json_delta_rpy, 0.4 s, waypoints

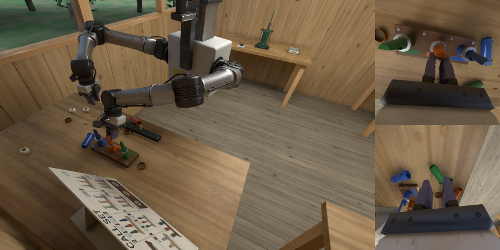R 510 -270 150, 0 -1 -100, -92 -39 0, 24. L 577 -32 108, 33 7 -94, 21 -98 0, 12. Base. Camera 828 547 692, -61 -43 -67, -62 78 6

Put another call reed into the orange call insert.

{"right": {"position": {"x": -0.1, "y": 0.4, "z": -0.2}}, "left": {"position": {"x": -0.2, "y": 0.2, "z": -1.4}, "rotation": {"roll": -0.2, "pitch": 0.4, "yaw": -0.1}, "grip": 0.28}, "base": {"forward": -0.2, "left": 0.0, "turn_left": 0.0}}
